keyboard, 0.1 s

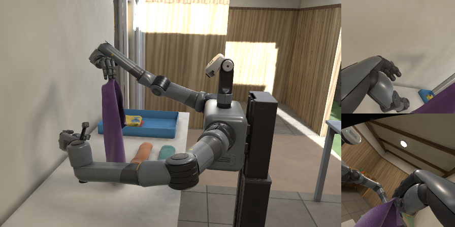R -263 261 1353, 31 70 -64, 30 -71 -63, 0, tips 15 43 121, 24 54 124, 6 54 124, -13 49 121. L -350 448 1095, 19 21 96, 98 0 -19, 55, tips 17 -11 124, 27 -82 125, 6 -83 124, -16 -83 121. Base. Camera 1605, 1 30 95, 100 -3 0

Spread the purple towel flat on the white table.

R> f2 L> x1
